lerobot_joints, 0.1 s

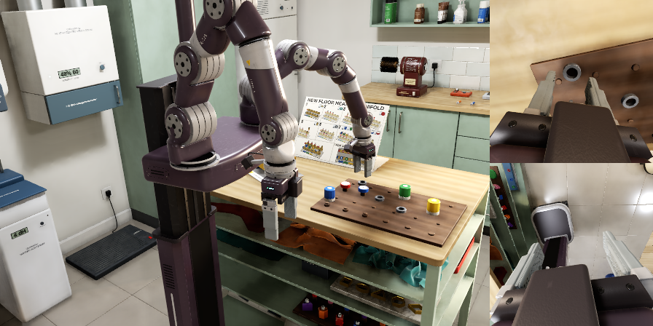R joints 13 19 11 132 0 18 -13, 330 -248 269, 0 0 -100, 0 -100 0, 94. L joints 56 54 39 60 -1 22 2, 313 569 68, 4 6 -100, 84 -54 0, 48. Torso joints 906. Base. Camera 693 -1024 759, -46 81 -37, 88 48 -6
{"right_j1.pos": 12.6, "right_j2.pos": 19.0, "right_j3.pos": 11.1, "right_j4.pos": 132.4, "right_j5.pos": 0.0, "right_j6.pos": 17.6, "right_j7.pos": -12.7, "right_grip.pos": 100, "left_j1.pos": 56.4, "left_j2.pos": 54.4, "left_j3.pos": 39.1, "left_j4.pos": 59.6, "left_j5.pos": -0.6, "left_j6.pos": 22.5, "left_j7.pos": 1.7, "left_grip.pos": 51, "t1.pos": 906.4, "forward.pos": 0.0, "left.pos": 0.0, "turn_left.pos": 0.0}

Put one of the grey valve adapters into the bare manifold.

{"right_j1.pos": 12.6, "right_j2.pos": 19.0, "right_j3.pos": 11.1, "right_j4.pos": 132.4, "right_j5.pos": 0.0, "right_j6.pos": 17.6, "right_j7.pos": -12.6, "right_grip.pos": 100, "left_j1.pos": 56.2, "left_j2.pos": 55.3, "left_j3.pos": 39.1, "left_j4.pos": 59.1, "left_j5.pos": -0.6, "left_j6.pos": 22.2, "left_j7.pos": 2.0, "left_grip.pos": 51, "t1.pos": 906.4, "forward.pos": -0.1, "left.pos": 0.0, "turn_left.pos": 0.0}
